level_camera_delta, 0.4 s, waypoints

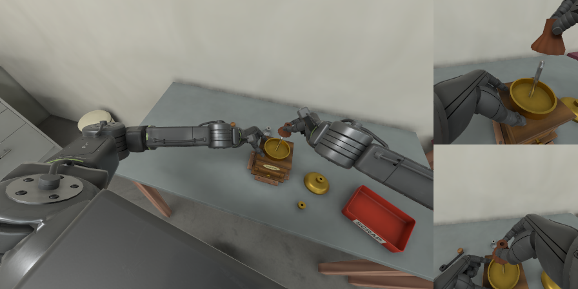R 210 391 347, -46 76 46, 71 0 71, 5, tips 14 27 104, 13 53 105, 6 38 53, -8 35 47, -18 35 43. L 161 516 366, 64 74 -21, -32 1 -95, 41, tips 19 -3 106, 16 -75 108, 5 -38 53, -9 -36 47, -18 -35 43. Base. Camera 626, 0 81 58, 100 0 0

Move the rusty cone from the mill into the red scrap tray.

R540502475500500500495t501515495i503484495m500499501r499501500l500500500 L494492503499500501511t494507499i497491498m500501507r500502506l501502507 B500500500
